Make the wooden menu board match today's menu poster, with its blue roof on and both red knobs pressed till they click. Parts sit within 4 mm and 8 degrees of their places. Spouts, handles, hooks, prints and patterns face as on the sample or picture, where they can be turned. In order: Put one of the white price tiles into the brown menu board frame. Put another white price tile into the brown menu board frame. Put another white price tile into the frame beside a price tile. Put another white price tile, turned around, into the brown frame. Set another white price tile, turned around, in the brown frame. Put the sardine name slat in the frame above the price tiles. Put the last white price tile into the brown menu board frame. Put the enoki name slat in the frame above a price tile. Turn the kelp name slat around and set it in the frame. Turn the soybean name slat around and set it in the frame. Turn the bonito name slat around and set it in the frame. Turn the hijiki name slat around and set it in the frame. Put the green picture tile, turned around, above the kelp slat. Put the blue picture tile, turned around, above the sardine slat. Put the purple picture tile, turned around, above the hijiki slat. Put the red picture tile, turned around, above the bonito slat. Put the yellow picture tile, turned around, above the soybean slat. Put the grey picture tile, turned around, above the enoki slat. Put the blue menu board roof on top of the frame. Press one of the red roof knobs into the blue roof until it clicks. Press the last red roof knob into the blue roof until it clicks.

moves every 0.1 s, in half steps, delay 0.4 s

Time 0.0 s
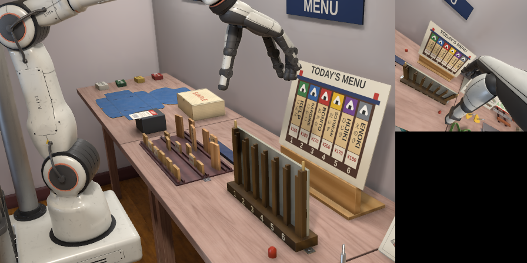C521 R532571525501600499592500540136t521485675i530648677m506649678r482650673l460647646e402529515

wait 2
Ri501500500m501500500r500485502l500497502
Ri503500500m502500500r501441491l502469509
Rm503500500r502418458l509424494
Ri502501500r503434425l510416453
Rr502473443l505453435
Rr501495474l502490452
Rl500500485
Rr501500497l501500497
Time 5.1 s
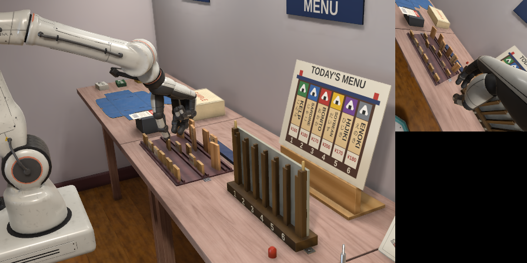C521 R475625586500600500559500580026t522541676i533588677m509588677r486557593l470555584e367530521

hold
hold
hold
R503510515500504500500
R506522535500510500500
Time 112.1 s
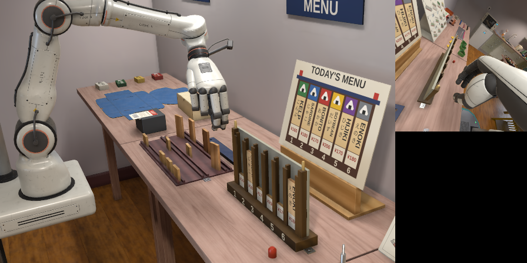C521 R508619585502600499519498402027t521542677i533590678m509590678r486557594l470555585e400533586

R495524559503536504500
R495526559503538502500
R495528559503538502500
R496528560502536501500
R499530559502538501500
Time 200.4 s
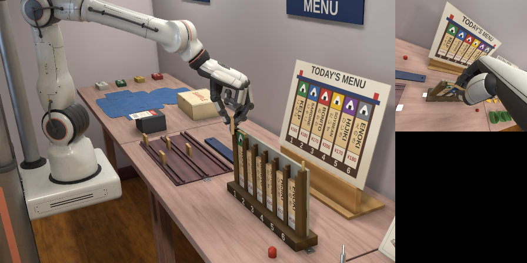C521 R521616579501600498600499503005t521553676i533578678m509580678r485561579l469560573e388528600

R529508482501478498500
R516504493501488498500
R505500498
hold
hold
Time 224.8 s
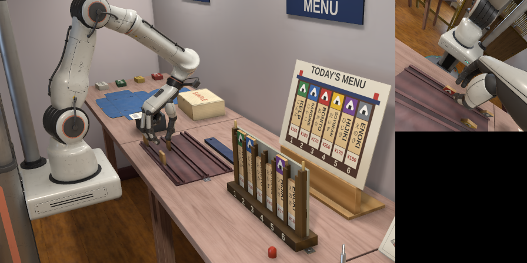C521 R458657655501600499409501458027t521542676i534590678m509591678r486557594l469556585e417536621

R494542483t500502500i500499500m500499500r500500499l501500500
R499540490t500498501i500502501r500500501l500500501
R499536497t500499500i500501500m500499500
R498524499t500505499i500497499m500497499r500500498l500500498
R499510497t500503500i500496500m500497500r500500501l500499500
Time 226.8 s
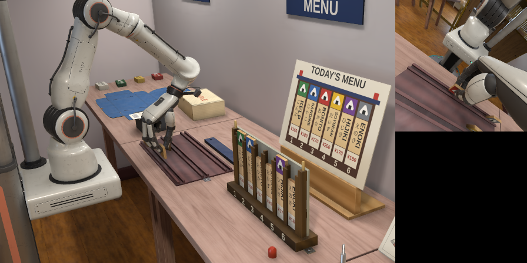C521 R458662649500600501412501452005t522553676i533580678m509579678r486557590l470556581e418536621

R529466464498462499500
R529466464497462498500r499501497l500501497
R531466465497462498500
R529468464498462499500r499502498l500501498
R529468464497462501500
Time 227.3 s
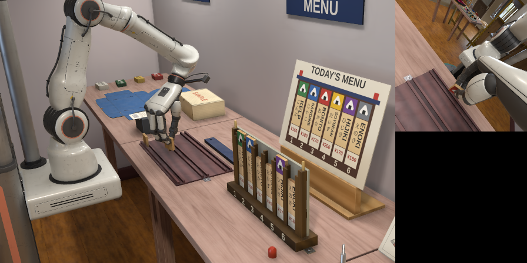C521 R466651641499600502433501426005t522553676i534580678m508578678r486557584l470558576e412533617

R529466464498462499500
R529466464498462499500r500502499
R529466464498462499500
R531466465497462498500
R529466464497462498500
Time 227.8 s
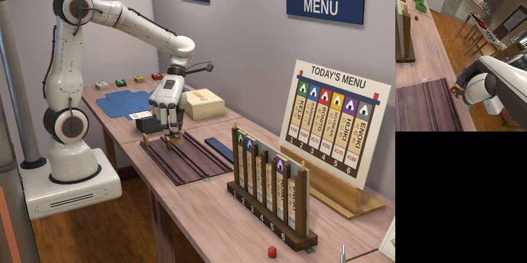C521 R474642631499600501463501407005t522553676i534580678m508578678r486559580l469559573e406531612

R529468464498462499500
R529468464498462499500
R529468464498462499500
R530470462499462497500
R530472462499462497500
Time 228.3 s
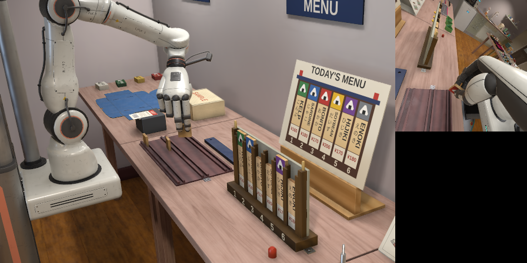C521 R482633622499600500498500400005t522553676i534580678m508578678r486561580l469559572e397529605

R529474464499462497500
R530476462499462497500
R531478460499464497500
R531480460499464497500
R531482460499462497500
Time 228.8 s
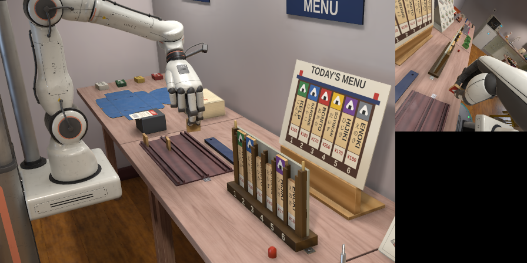C521 R491624611499600499537500407005t522553676i534580678m508578678r486561580l469559572e385529598

R531484460499462497500
R531484460499462497500
R531486460499464497500
R532488458501464498500
R532490458502462497500
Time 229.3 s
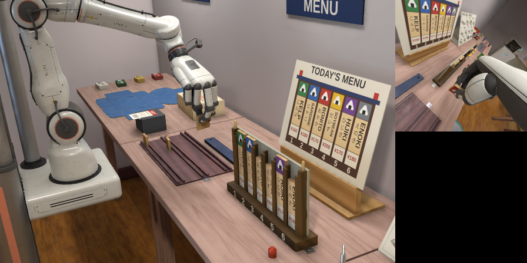C521 R499619602499600499564500423005t522553676i534580678m508578678r486561580l469559572e378529597

R533490457500462496500
R533492454500464496500
R534496455500464496500
R534498455499464497500
R532498456499464497500
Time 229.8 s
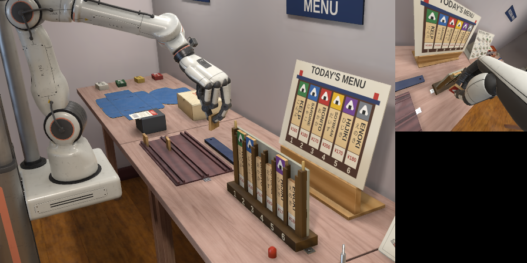C521 R508616591499600499587500450005t522553676i534580678m508578678r486561580l469559572e376529600

R532500456502466497500
R533500454502466497500
R534500455502464497500
R534500455501464498500
R534502455501464498500
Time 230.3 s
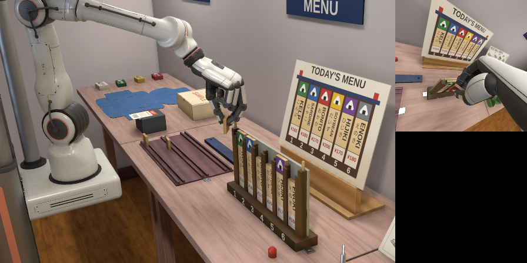C521 R517615579500600498599500484005t522553676i534580678m508578678r486561580l469559572e384529601

R534502455501464498500
R539504455499464497500
R542506462499466497500
R539510471501474498500
R529508482501482498500
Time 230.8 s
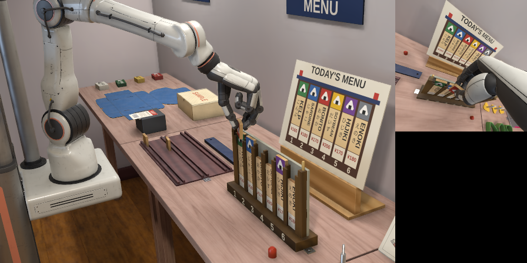C521 R526616567501600499598499518005t522553676i534580678m508578678r486561580l469559572e400529595

R514504492
R503500499
R497498501500500500500
R497498501500500500500
hold
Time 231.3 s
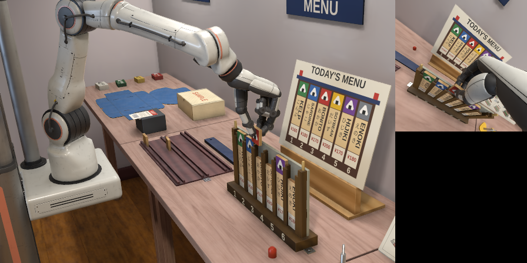C521 R536618558502600500590498544005t522553676i534580678m508578678r486561580l469559572e417534585

R499498502
R503500504
R505504503499498497500
R505506503
R501510503
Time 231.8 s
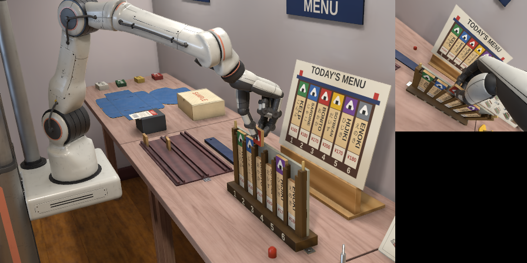C521 R537618557502600500589498545005t522553676i534580678m508578678r486561580l469559572e418535585

R499514502
R497518501
R497516501
R497512501
hold
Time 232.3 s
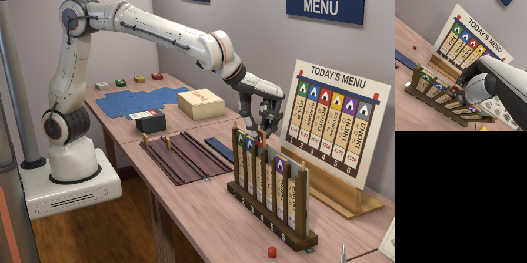C521 R538620558503600499589497546005t522553676i534580678m508578678r486561580l469559572e419535585

R499500502
hold
hold
R497500501t501510497i499495498m500495497
Rt500503499i500498499m500498499
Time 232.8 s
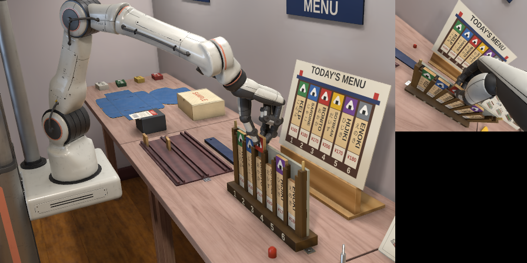C521 R538624558503600499589497546005t522553676i534580678m508578678r486561580l469559572e419535584

Rt500499500i500501500m500501500
Rt500499500i500501500m500501500
Rt500499500i500502500m500502500
Rt500498500i500503500m500503500
Rt500494499i500507500m500509500r500499502l500499502
Rt500492500i500508501m500513501l500499504
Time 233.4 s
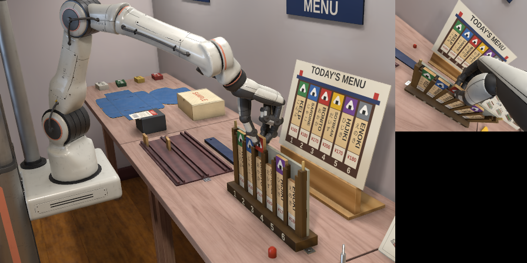C521 R538624558503600499589497546008t521551677i534580677m509579678r486561580l469559572e419535584

Rt500494500m500510500r500497508l500498504
Rm500503500r500498505l501498508
R497492501500504500500i500501500m500499500
R497480501500512500500r500500503l501499506
R495468509500520500500
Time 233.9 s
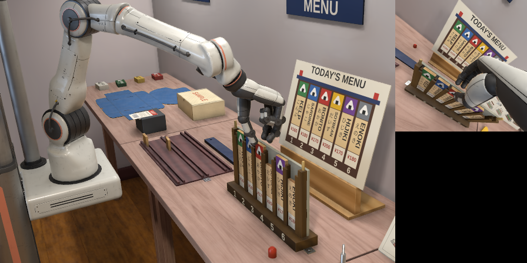C521 R538624558503600499589497546025t521544676i534589678m509591678r486560582l469558575e419535584

R487462520499530502500r500500503
R478468536499536502500r500500503
R470476550498538499500r500500503
R466484557498538499500r500500503
R464488560500536500500
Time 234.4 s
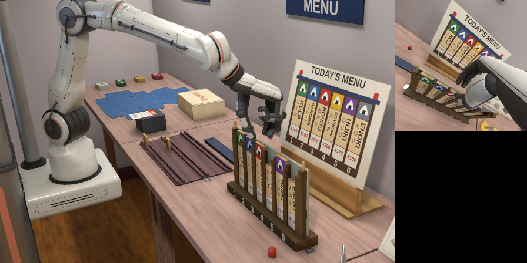C521 R538620559503600500594498535027t521542676i534590678m509591678r486558590l470555584e417534586

R464490560499536502500
R467492555499536502500
R468492553501536503500
R468494553501534503500
R467494555499534502500
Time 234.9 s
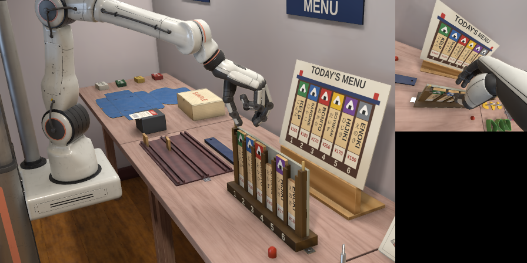C521 R530615573503600499600497500027t521542676i534590678m509591678r486558594l470555584e400529597

R466494557499536502500
R465494558501538503500
R468496558501538503500
R469500556501538503500
R467500555501540503500
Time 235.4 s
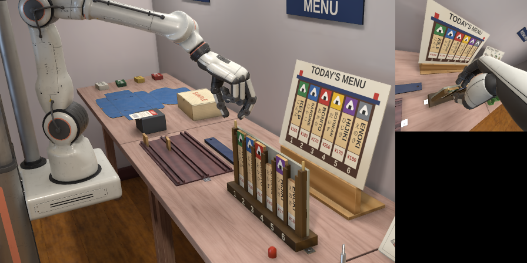C521 R520612589502600498593497464027t521542676i534590678m509591678r486558594l470555584e384529600

R467500555500538504500
R467502555502538505500
R466504557503538504500
R466504557503538504500
R466504557502538505500
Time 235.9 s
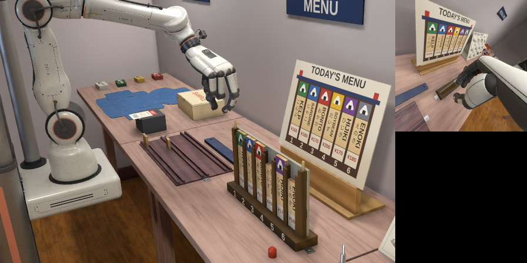C521 R512611603502600498576497435027t521542676i534590678m509591678r486558594l470555584e383529599

R467506555502538505500
R467508555502538505500
R467508555503540504500
R467508555503540504500
R467510555503538504500
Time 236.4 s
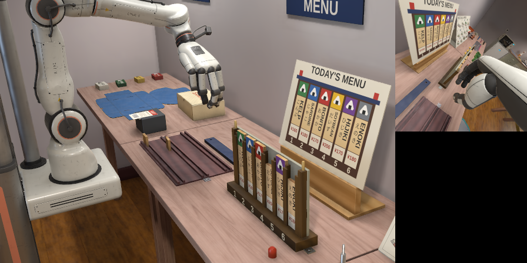C521 R503612618501600498549498413027t521542676i534590678m509591678r486558594l470555584e389528600

R466510557502538505500
R467510555502538505500
R467512555503540504500
R465514554503538504500
R464514556503538504500
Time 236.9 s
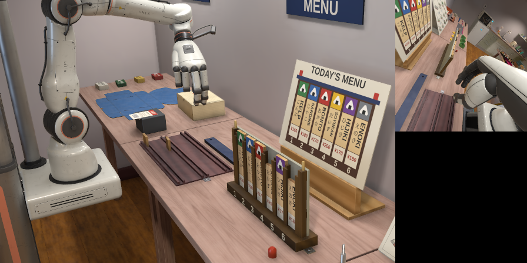C521 R495614633501600498515498401027t521542676i534590678m509591678r486558594l470555584e400529607

R467514555503540502500
R467514555503540502500
R465516554503538504500
R465516554504538505500
R467516555503538502500
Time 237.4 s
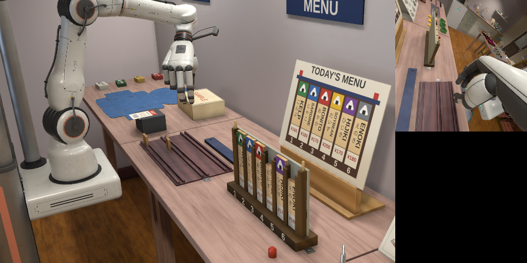C521 R485617650501600498475499403027t521542676i534590678m509591678r486558594l470555584e410533618

R468518553503540502500
R465518554503540502500
R466518552503538502500
R467518555505538503500
R468520553505540503500
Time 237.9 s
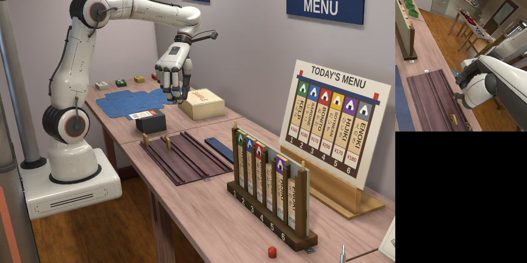C521 R478621663501600498446499416027t521542676i534590678m509591678r486558594l470555584e415536625

R468520553503540502500
R467520550503538502500
R467520550506538501500
R471518548506534501500
R477512537503528502500
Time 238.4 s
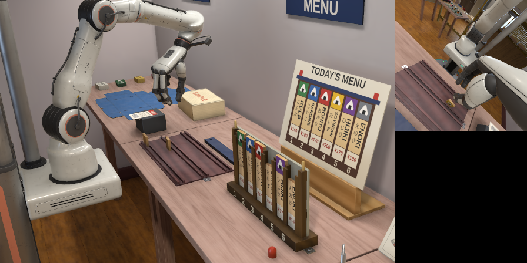C521 R469627677501600498419500441027t521542676i534590678m509591678r486558594l470555584e420540630

R484508525503520502500
hold
hold
R498498499
R498498499
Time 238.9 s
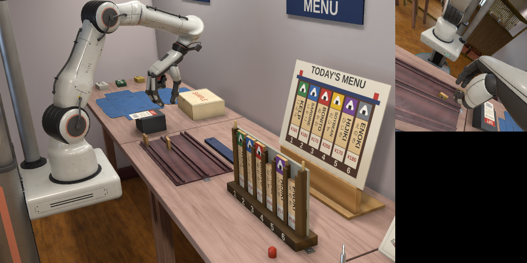C521 R462632689502600497405501468027t521542676i534590678m509591678r486558594l470555584e421542634

hold
hold
R500498496
R501498494
hold
hold
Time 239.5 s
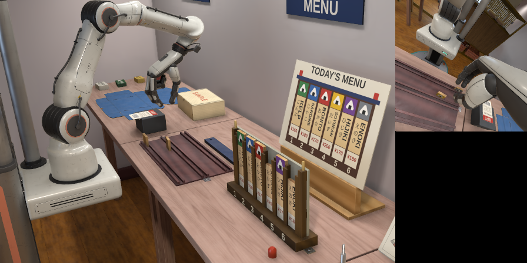C521 R462632690501600499405501470027t521542676i534590678m509591678r486558594l470555584e421542634

hold
R499504497
R499516497e498516499
R499532497e499532497
R499544497e498542499
R499548497e500542500
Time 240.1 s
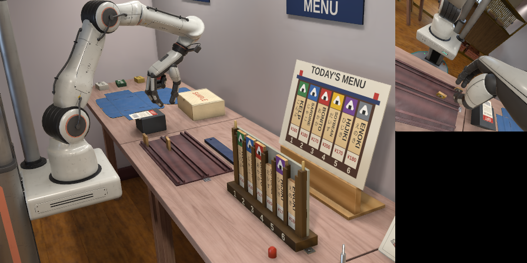C521 R462633690501600500405501470027t521542676i534590678m509591678r486558594l470555584e422542633

R499542497e498540499
R498538499e498538499
R499536497e498538499
R497538496e499538497
R499534497e499538497
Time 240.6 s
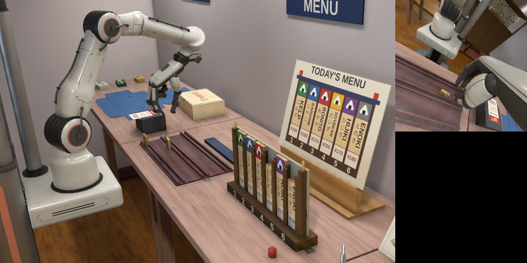C521 R462643690501600499405501470027t521542676i534590678m509591678r486558594l470555584e422550634

R499534497e498538499
R499530497e499538497
R499518497e497532496
hold
hold
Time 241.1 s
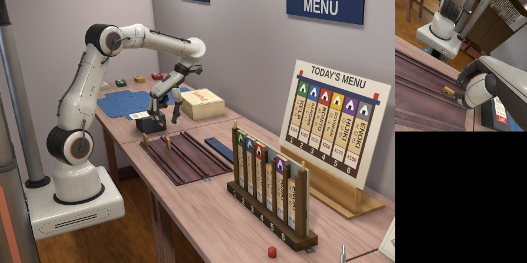C521 R462654690501600500405501470027t521542676i534590678m509591678r486558594l470555584e422560634

hold
hold
hold
R493516487i500499500m500499500
R488532477503500499500t500504499i500497499m500497499r500500499l500500499
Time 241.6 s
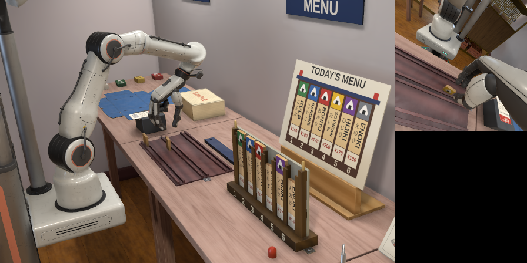C521 R462657690501600500405501470027t521542676i534590678m509591678r486558594l470555584e421567633

R488540480t500501500i500498500m500498500r500499500l501500500
R492542486t500502500i500498500m500499500
R496540491t501507499i499496499m500497499r500500497l500501498
R498532495t500503500i500497500m500496500r499500500l500500501
R499520497t500502501i500496501m500496501r500500501l500500501
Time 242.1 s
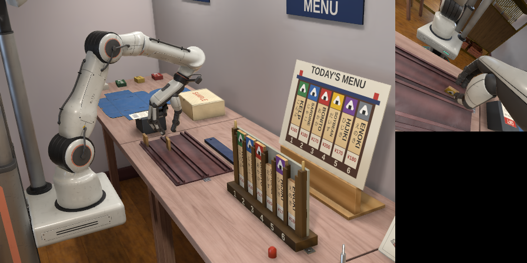C521 R460662687501600500405501470024t521544676i534588678m509589678r486557593l470555584e421566632

R500510500t499501501i500497501m500496501
Rt500503501i500494500m500495500
R499498497t500505500i500493499m500494499
Rt500505500i500494500m500494500
Rt500501500i500499500m500499500
